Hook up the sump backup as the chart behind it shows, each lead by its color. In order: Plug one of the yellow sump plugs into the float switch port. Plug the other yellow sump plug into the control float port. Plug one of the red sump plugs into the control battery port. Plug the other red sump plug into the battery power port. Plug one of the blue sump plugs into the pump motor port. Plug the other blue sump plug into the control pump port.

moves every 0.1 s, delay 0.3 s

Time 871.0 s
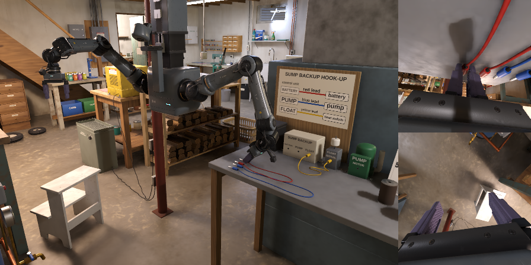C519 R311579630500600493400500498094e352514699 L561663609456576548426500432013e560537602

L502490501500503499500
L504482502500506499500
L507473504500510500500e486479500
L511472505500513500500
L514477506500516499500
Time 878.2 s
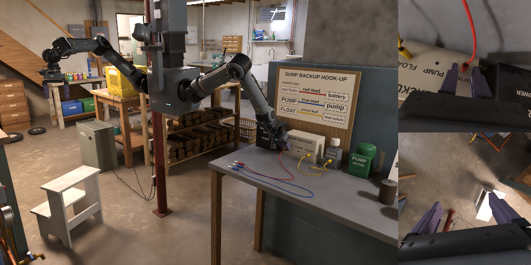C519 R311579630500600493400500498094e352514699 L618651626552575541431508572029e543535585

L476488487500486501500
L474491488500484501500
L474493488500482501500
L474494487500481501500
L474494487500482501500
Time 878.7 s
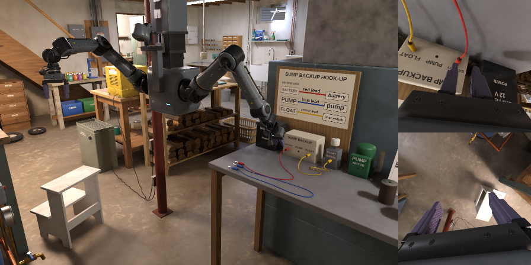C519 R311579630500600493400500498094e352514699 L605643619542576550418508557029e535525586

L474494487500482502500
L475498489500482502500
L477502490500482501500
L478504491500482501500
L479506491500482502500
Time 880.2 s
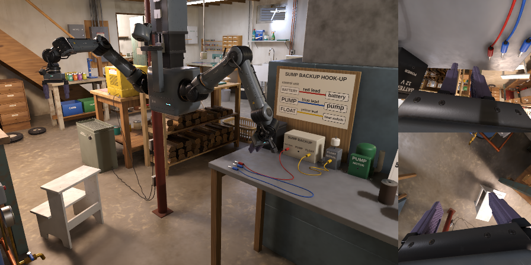C519 R311579630500600493400500498094e352514699 L567647603473577558410502456029e548526596

L484505492500486501500
L489503494500490501500
L494502497500494501500
L498501499
hold
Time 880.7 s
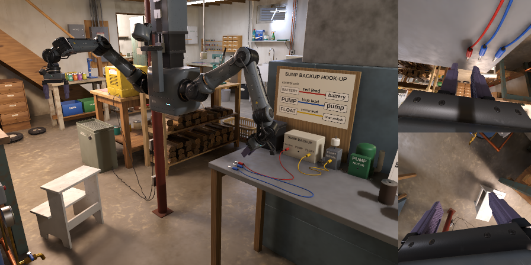C519 R311579630500600493400500498094e352514699 L557650598457577548426500433029e556529605

hold
L499504501
L497510503
L495518506
L494523506499501499500
L494522505
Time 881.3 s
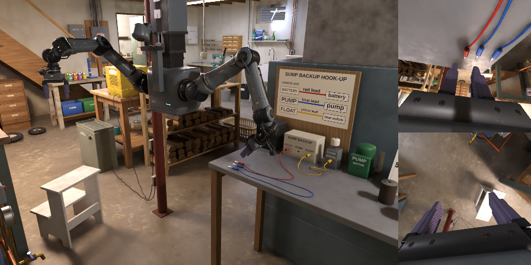C519 R311579630500600493400500498094e352514699 L556651598456576547427500431029e558531605

L497518504
L499512502
L499507501
hold
hold
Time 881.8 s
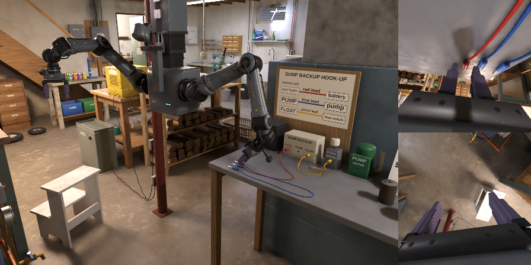C519 R311579630500600493400500498094e352514699 L554662601456577547427500432029e561537603

hold
hold
hold
hold
L500500500500500500471
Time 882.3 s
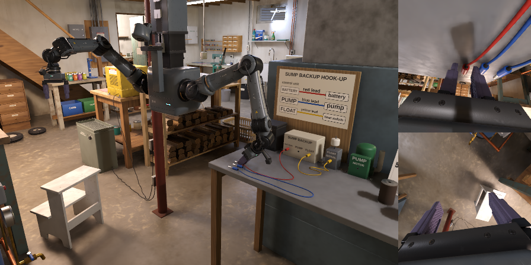C519 R311579630500600493400500498094e352514699 L554663602457577547427500432029e561538603

hold
hold
hold
hold
hold
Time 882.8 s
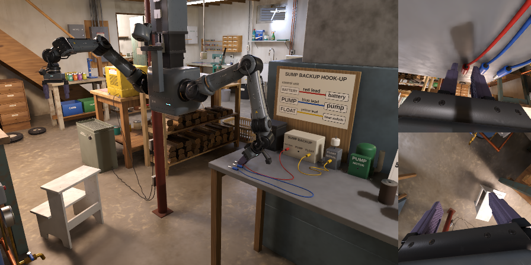C519 R311579630500600493400500498094e352514699 L554663602457577547427500432023e561538603

L500499500
L501493501500502501500
L502486503500504501500
L504477506500508502500e491483502
L506470510500512503500
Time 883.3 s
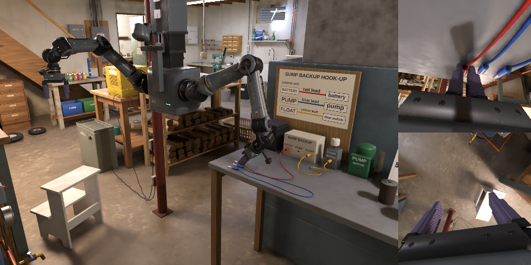C519 R311579630500600493400500498094e352514699 L554662602457577547426499433013e560537603

L508473513501515503500
L509481515501517504500
L510486517500517505500
L512489518500517504500
L512490518500518503500
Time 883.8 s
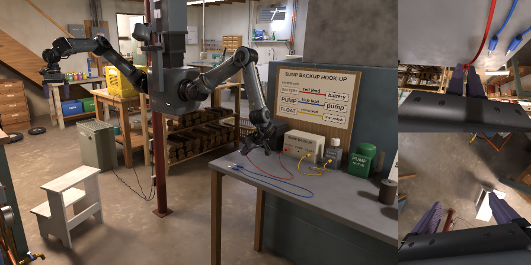C519 R311579630500600493400500498094e352514699 L558649607465575557412495452013e552527601

L511491517500518504500
L512491517500518504500
L512490518500517504500
L511490517500517504500
L512491517500518504500
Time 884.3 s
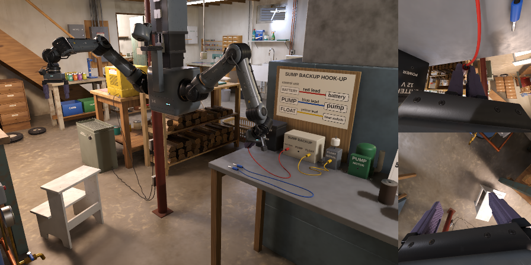C519 R311579630500600493400500498094e352514699 L565643617481573566402488485013e543522595

L512492516500518504500
L512492516500517503500
L513495517500517503500
L513498517500518504500
L512500516500518504500
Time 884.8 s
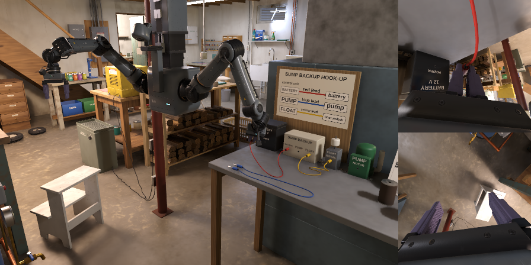C519 R311579630500600493400500498094e352514699 L571638626498572570404480518013e535519592

L512501516500517504500
L512501516500517503500
L512501516500518503500
L511502515500517504500
L511501514500515504500
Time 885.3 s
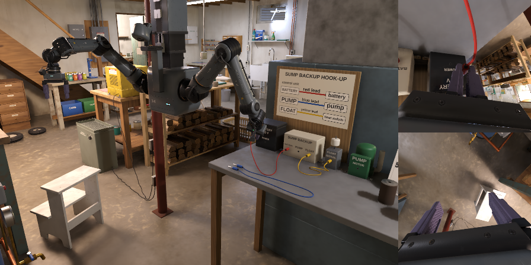C519 R311579630500600493400500498094e352514699 L579638635516572567417473549013e532519590

L508501511500512502500
L505501507500508501500
hold
hold
hold
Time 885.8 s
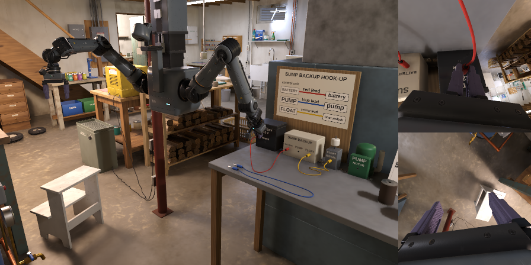C519 R311579630500600493400500498094e352514699 L584639642529573562434469568013e532519589

L501505502
L502511504
L503520507
L504527509
L505525510499501500500
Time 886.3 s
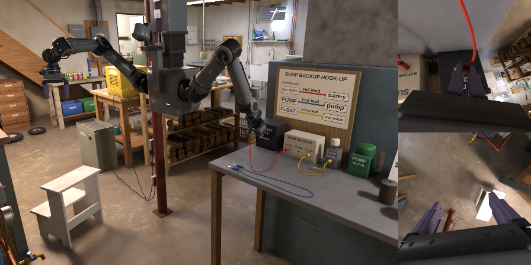C519 R311579630500600493400500498094e352514699 L585642643529573562434469568013e534521589

L505520510
L507512509
L509505509
L510501509
L509500510
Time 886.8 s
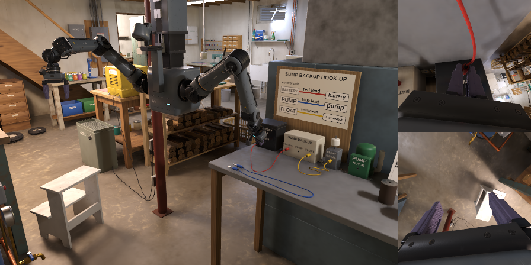C519 R311579630500600493400500498094e352514699 L588653648530574561435469569013e543532586

L507499507
L504499504
L504499503
hold
hold
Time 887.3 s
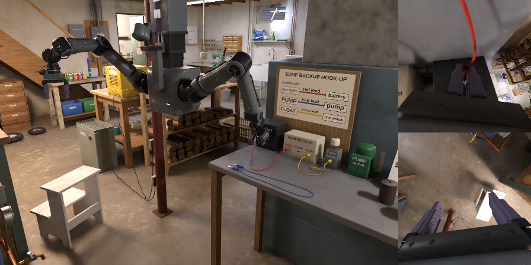C519 R310579630500600493400500498094e352514699 L591654652529574560435469569013e545534586

L506498505501500499500
L509498508502500499500
L511497510502501498500
L513496511e505504502
L514496512
L514496512
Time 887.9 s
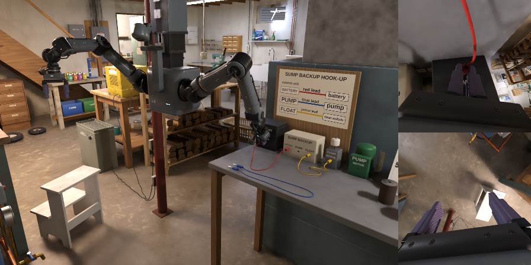C519 R310579630500600493400500498094e352514699 L593654653528574561434468569013e546536586

L511496509
hold
hold
L504498502
L500499498
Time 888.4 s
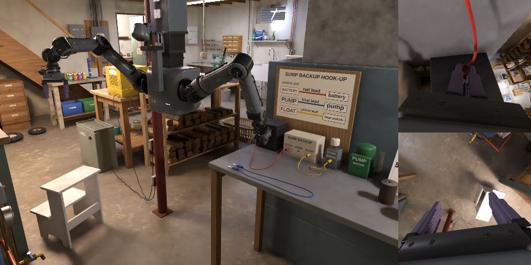C519 R310579630500600493400500498094e352514700 L595654655528575560435469569013e547536587

L499499498
L499499498
hold
hold
L499499498500500500520
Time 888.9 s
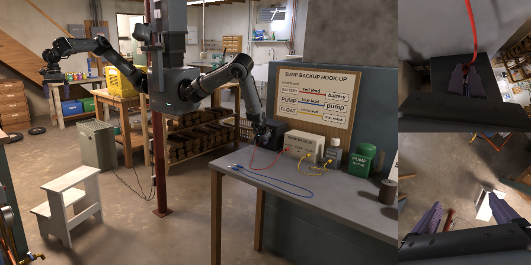C519 R311579630500600493400500498094e352514699 L595654655530573562434469569013e547536587

hold
hold
hold
hold
hold
L499498498
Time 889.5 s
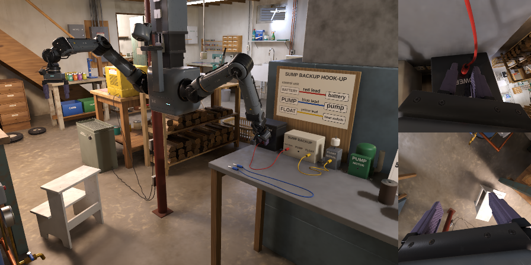C519 R311579630500600493400500498094e352514699 L594653654531573561435469569033e546536586

L498495495
L495489490
L492483484500499500500
L489482479500495499500
L486485476500491498500
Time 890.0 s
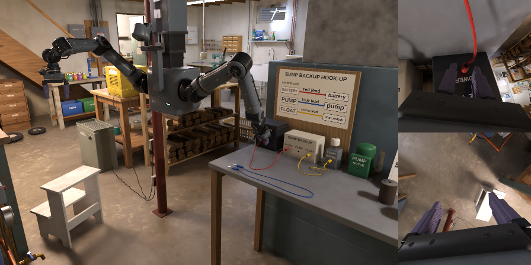C519 R311579630500600493400500498094e352514699 L593651652531573561435469569033e544533587

L483489475500487497500
L482492474501485497500
L481493473501483497500
L481493473500483496500
L481494473500483496500
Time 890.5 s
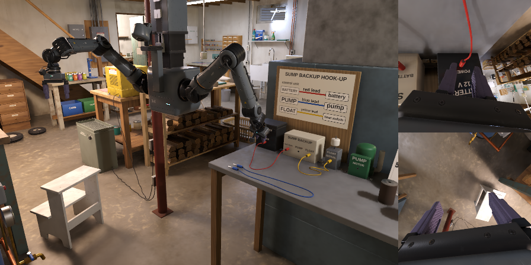C519 R311579630500600493400500498094e352514699 L584643639522571567422472555033e536524588

L481494473500483497500
L481496474500483497500
L483499475500483497500
L484502476500483497500
L485505477500483496500
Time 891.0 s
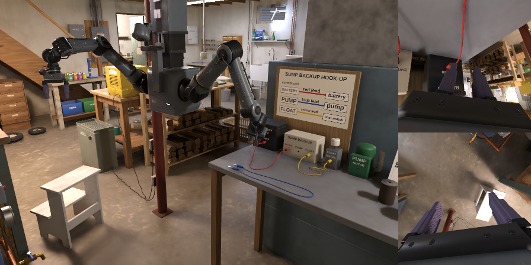C519 R311579630500600493400500498094e352514699 L573640624504571571406479526033e534521590

L486507478500483496500
L487507478500483497500
L487507477500483497500
L486507477500483496500
L486507478500483496500
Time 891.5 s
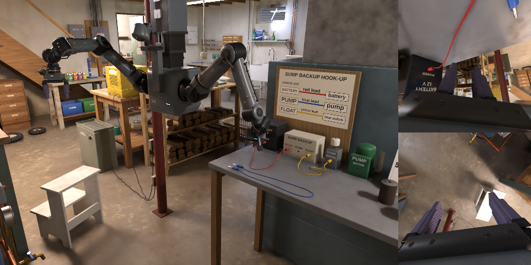C519 R311579630500600493400500498094e352514699 L564642611486571569401486494033e540523592

L487507478500483497500
L487507477500483497500
L487507476500483496500
L487507476500483496500
L487507477500483497500
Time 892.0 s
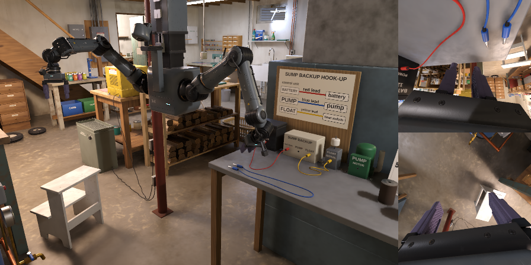C519 R311579630500600493400500498094e352514700 L556646599469573561408493462033e548528595

L487507478499483497500
L488507478499484496500
L490506481500487497500
L493504487500491498500
L497502493500495499500
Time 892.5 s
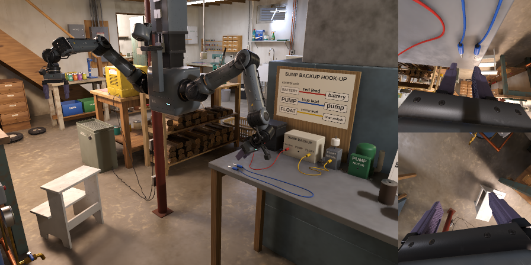C519 R311579630500600493400500498094e352514700 L549650586457576548425499434033e557533601

hold
hold
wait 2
L499504501
L497509503
L495516506500499500500
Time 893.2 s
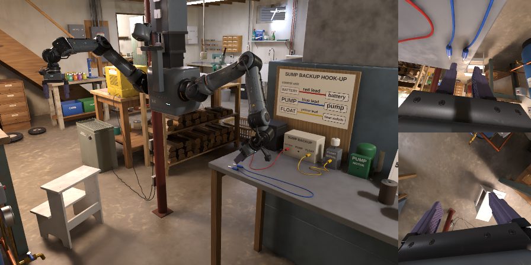C519 R311579630500600493400500498094e352514699 L547651582454577545431500428033e559535603

L495520508
L496520506
L497517504
L499511501
L500506501
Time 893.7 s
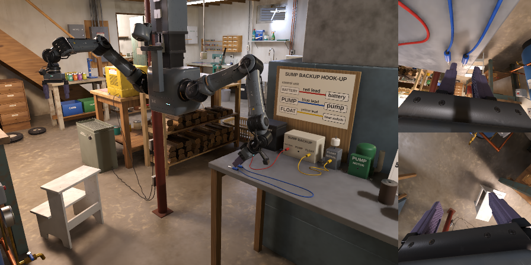C519 R311579630500600493400500498094e352514699 L545659585453576544431500427033e562540601

L500502500
hold
hold
L500500500
L500500500500499500467
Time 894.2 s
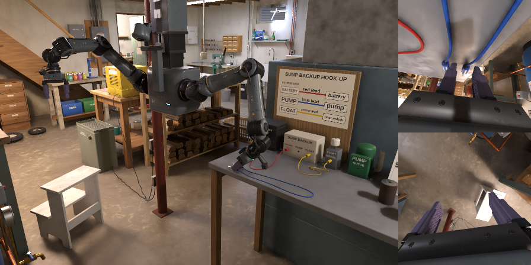C519 R311579630500600493400500498094e352514699 L544663586453577544431500427033e562542601

hold
hold
hold
hold
hold
hold
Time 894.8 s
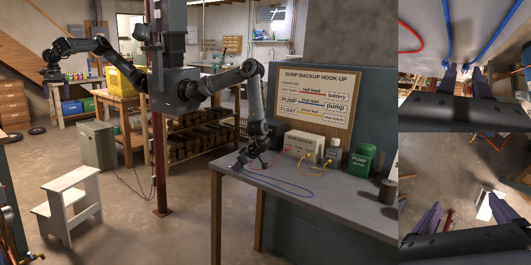C519 R311579630500600493400500498094e352514699 L544663586453577544432500427020e562542601

hold
L501499500500501499500
L503495500500502498500
L507488499500504497500
L515480498500507495500
L521474498500510493500
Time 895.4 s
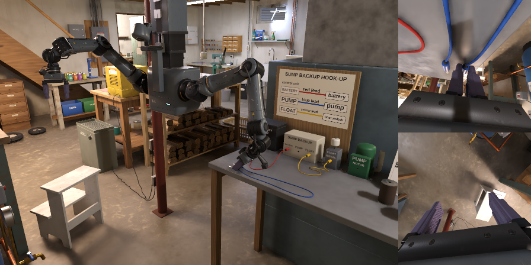C519 R311579630500600493400500498094e352514699 L545662586455577544431501428013e562541601

L528477497501512491500
L534483496501513490500
L538490494501513489500
L541494494500514489500
L541495494500515489500
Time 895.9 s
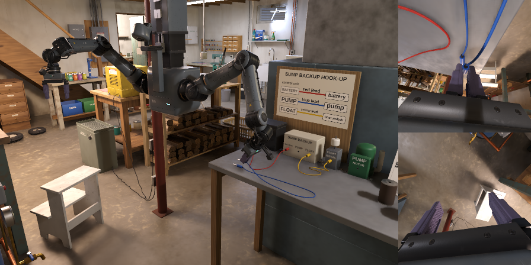C519 R311579630500600493400500498094e352514699 L558651584476582551419512442013e553531597

L542495494501514488500
L542495494501514488500
L542495494500515489500e491503490
L542494492500515489500e493504491
L541494492500514488500
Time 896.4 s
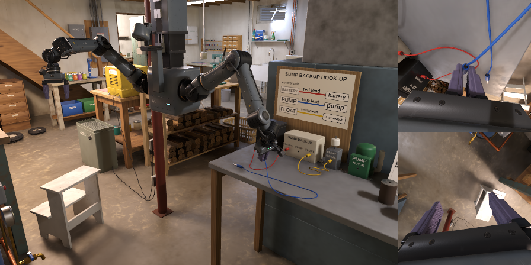C519 R311579630500600493400500498094e352514699 L581648580508584554411531466013e543531587

L541494493500514488500
L542494493500514488500
L542494492500514488500
L541495492500515489500
L541496492500515489500
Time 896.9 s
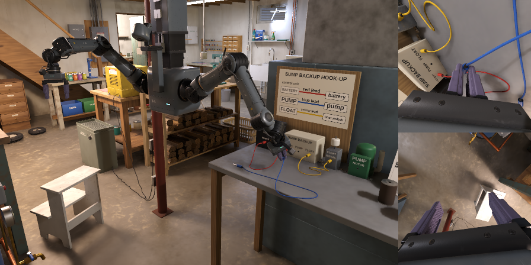C519 R311579630500600493400500498094e352514699 L604644575540579547414550490013e540534582

L542497491500514488500
L542498491500514488500
L542499491500514489500
L542500491500514489500
L541499491500515488500
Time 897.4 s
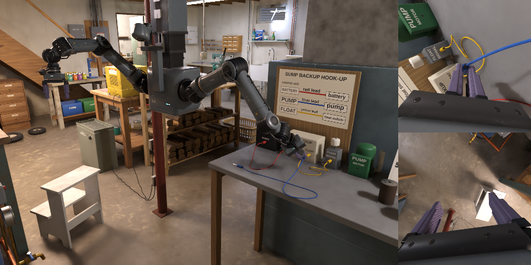C519 R311579630500600493400500498094e352514699 L628642569567567532427567513013e540540579

L540499490500515488500
L540499490500515489500
L540499491500514489500
L536500492499513490500
L526500494499510493500
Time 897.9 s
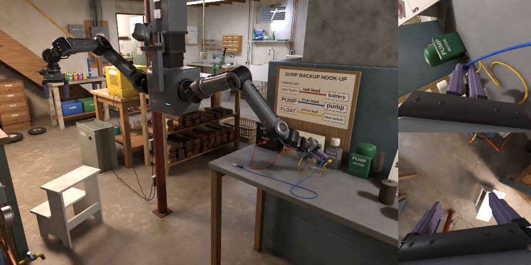C519 R311579630500600493400500498094e352514699 L650641563586550511449581531013e545551577

L516500496500507495500
L508500498
hold
hold
L500501500
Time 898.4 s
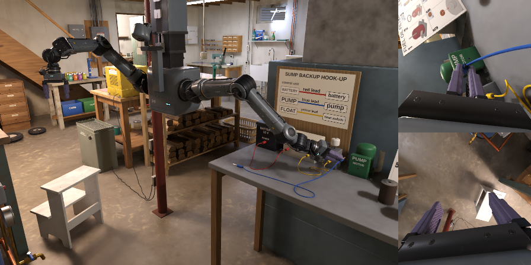C519 R311579630500600493400500498094e352514699 L663641559592539496465586537013e549559578

hold
L503504499
L507508497
L512513495
L517517493
L519520493
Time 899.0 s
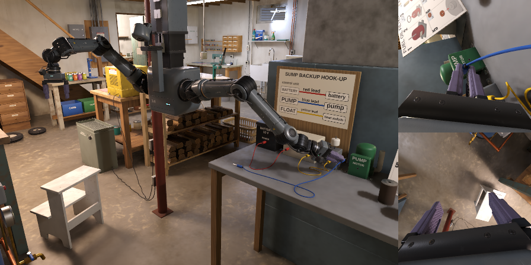C519 R311579630500600493400500498094e352514699 L665643559592539497465586537013e551562579

L518520493
L516515496
L513510500
L511505504
L510502507
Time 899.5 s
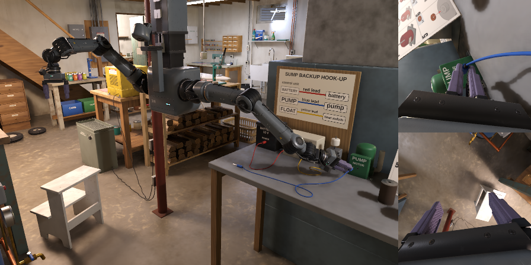C519 R311579630500600493400500498094e352514699 L674653555592539497465586537013e558578585

L509500508
L508500508
L506500506
L504500505
hold
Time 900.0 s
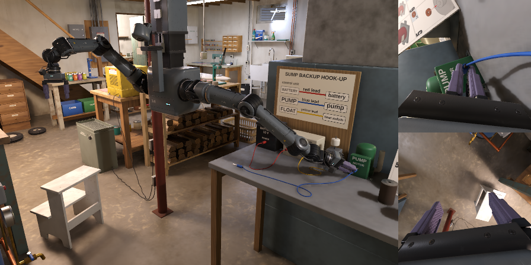C519 R311579630500600493400500498094e352514699 L680654558592539496465586537013e560583588

hold
hold
hold
L503500505
L505499508500499499500
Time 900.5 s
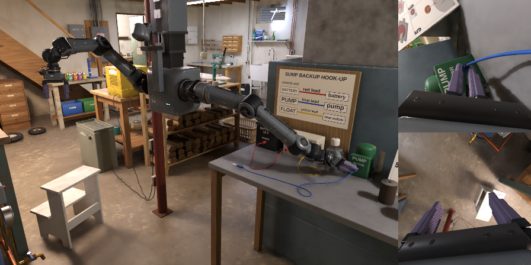C519 R310579630500600493400500498094e352514699 L680654559592539496465586537013e560583588

L507499511501498499500
L509498514
L511498516
L512499517502497498500
hold
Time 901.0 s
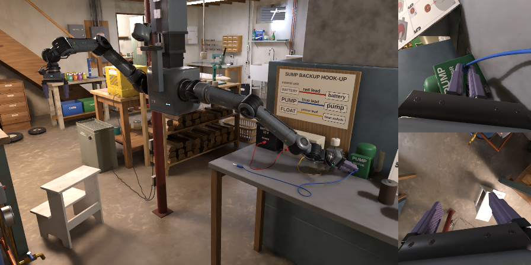C519 R310579630500600493400500498094e352514700 L681654560592540495465586536013e561584588

L507499511
hold
hold
L502499504
L498500499
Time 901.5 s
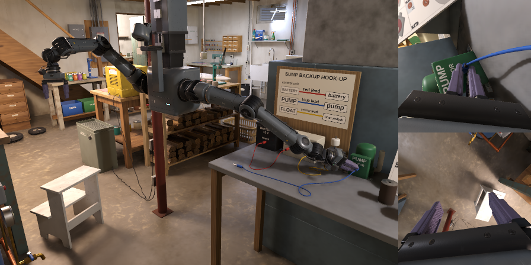C519 R310579630500600493400500498094e352514699 L683654562592539495465586536013e562585590

L498500499
hold
hold
L499500500500500500520
hold
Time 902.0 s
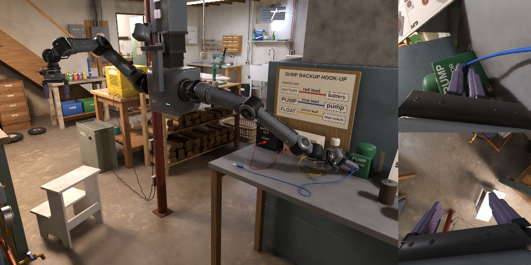C519 R311579630500600493400500498094e352514699 L683654562592538498465586537013e562586590

hold
hold
hold
hold
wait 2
L497499500
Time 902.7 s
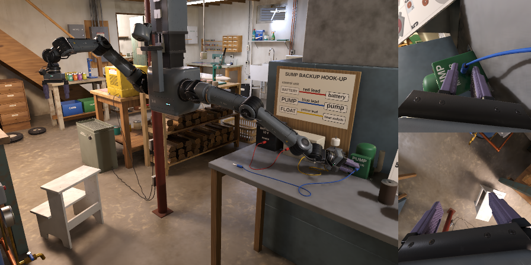C519 R310579630500600493400500498094e352514699 L683654561592538498465586537033e561586590

L493497500
L485493499500499500500
L475491500500498501500
L467490501500496503500
L463490504500492506500
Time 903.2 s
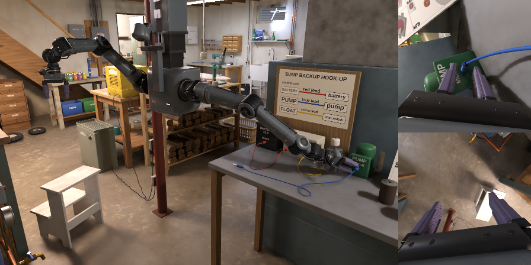C519 R311579630500600493400500498094e352514699 L679653562592538498465586537033e559580587

L460492506499489509500
L459493507499487511500
L458494507500485512500
L458494507500485512500
L457494506500485511500
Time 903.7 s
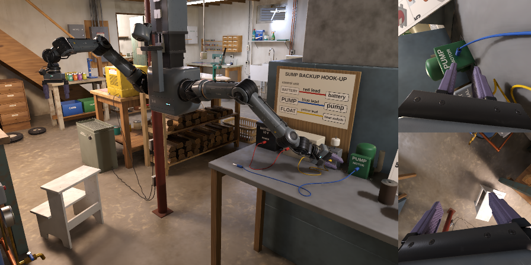C519 R311579630500600493400500498094e352514699 L659648564586550511449581529033e549560578

L457494507500485511500
L457495507500485512500
L457497507500485512500
L458499508500485512500
L459502510499485512500
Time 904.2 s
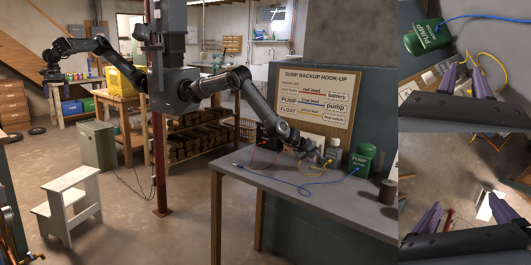C519 R311579630500600493400500498094e352514699 L635644569567566533427568512033e542546578

L460504511499485512500
L460505511500485512500
L460505510500485512500
L460505510500485512500
L460504510500485512500
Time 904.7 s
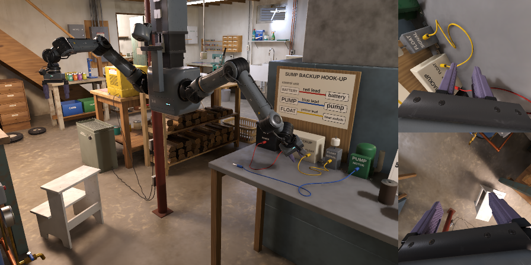C519 R311579630500600493400500498094e352514699 L612645575540578547414550490033e541538581

L461504510500485512500
L460504510499485512500
L460504509499485512500
L460503509500486512500
L460503509500486512500
